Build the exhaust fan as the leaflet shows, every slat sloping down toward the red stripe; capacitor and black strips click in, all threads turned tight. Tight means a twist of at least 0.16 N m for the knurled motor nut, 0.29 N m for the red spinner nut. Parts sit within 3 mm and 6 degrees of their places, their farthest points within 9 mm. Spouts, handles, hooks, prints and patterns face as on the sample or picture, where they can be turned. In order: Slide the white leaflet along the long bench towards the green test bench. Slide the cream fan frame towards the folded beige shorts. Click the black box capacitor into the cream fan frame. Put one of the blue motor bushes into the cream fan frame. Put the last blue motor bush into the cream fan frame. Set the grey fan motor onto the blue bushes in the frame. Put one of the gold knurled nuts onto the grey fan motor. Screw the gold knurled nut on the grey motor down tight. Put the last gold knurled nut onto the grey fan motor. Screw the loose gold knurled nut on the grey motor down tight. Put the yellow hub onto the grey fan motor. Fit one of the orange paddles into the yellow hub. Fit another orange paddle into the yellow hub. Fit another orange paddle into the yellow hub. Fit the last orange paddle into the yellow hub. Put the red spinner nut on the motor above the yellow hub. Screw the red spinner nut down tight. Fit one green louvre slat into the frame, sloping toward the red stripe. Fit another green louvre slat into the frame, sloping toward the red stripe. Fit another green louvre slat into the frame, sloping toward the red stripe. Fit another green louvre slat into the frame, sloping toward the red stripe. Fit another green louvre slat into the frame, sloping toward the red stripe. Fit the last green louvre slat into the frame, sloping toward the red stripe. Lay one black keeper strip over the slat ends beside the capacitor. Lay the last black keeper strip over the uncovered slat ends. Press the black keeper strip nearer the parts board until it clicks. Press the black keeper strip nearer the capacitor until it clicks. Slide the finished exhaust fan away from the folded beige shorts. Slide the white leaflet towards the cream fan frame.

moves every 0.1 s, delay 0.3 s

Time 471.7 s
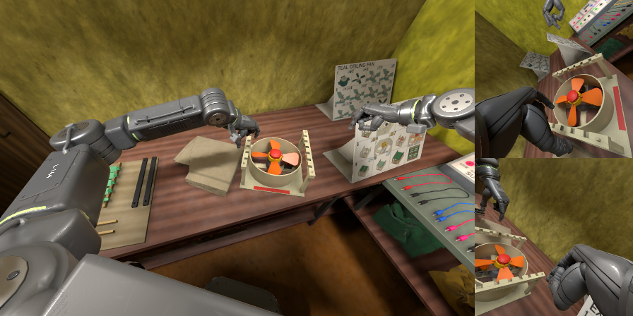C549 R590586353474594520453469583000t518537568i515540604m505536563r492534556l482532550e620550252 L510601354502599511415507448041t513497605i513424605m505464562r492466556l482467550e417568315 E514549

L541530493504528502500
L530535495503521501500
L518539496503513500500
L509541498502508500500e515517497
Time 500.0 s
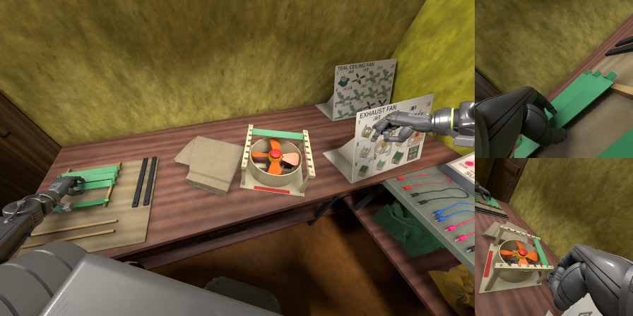C549 R600585339473595513440473575000t518537568i515540604m505536563r492534556l482532550e624552245 L342648338493590543515544412016t513481605i513441606m506463562r491466556l482467550e381590239 E514549

hold
Lt501491498i501509497l501500498
Li501509498m500500497r500500498l501500498
Li501508498r500500498
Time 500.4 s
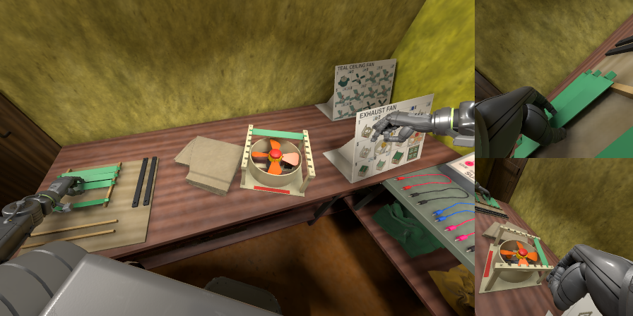C549 R600585339473595513440473575000t518537568i515540604m505536563r492534556l482532550e624552245 L342648338493590543515544412013t513479605i513443606m506463561r491466555l482467549e381590239 E514549

hold
L500495499m500500497r500500498l500500498
L500489499
L500483499
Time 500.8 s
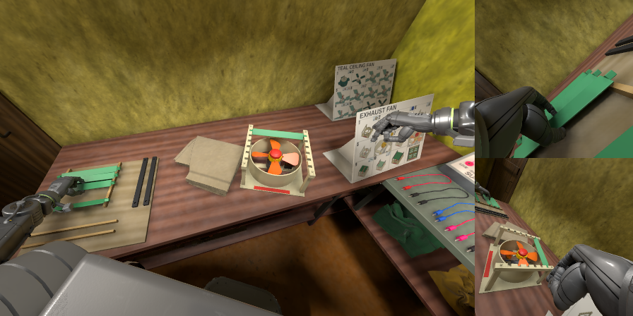C549 R600585339473595513440473575000t518537568i515540604m505536563r492534556l482532550e624552245 L342648338493590543515544412012t513478604i513444605m506463557r492466552l483467547e381590239 E514549

L500478500
L506474501500501500500m500499500r500499499l500499499
L517470503
L534470507500502500500
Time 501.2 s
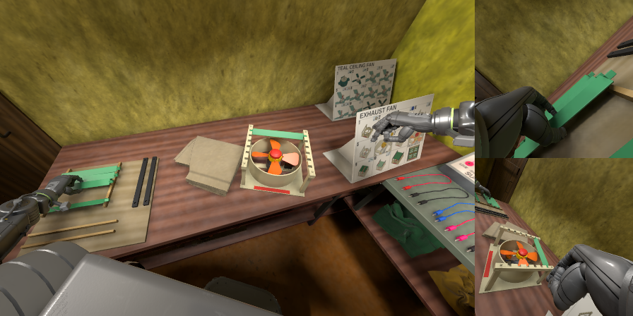C549 R600585339473595513440473575000t518537568i515540604m505536563r492534556l482532550e624552244 L342645338493590543515544412012t513478604i513444605m506463554r492467550l482467545e380588238 E514549

L552472511500503500500
L566477513499504500500r500499499
L574482514499504500500
L577486515499504499500
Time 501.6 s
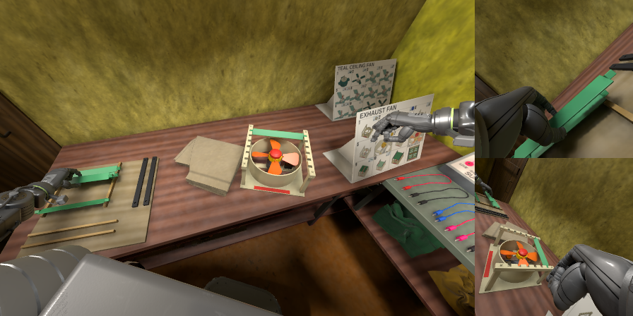C549 R600585339473595513440473575000t518537568i515540604m505536563r492534556l482532550e624552245 L348636339493590543514544411012t513478604i513444605m506462554r492466549l482466544e376577236 E514549

L578487514499504499500
L577487514499504499500
L576486514499504500500
L576486514499504500500
